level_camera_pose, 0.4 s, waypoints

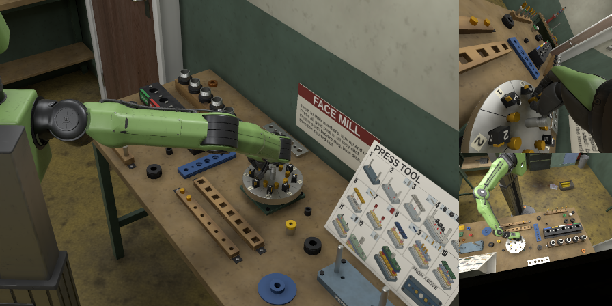R 89 1184 1410, 20 93 30, -66 -10 74, 0, tips 14 37 123, 17 60 126, 6 45 63, -10 43 56. Base. Camera 2063, 0 62 78, 100 1 0
R522796603520593530434490574000t500500500i500500500m500500500r500500500 B500500500

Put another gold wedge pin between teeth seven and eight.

R522796603520593530434490574004t499498500i499504500
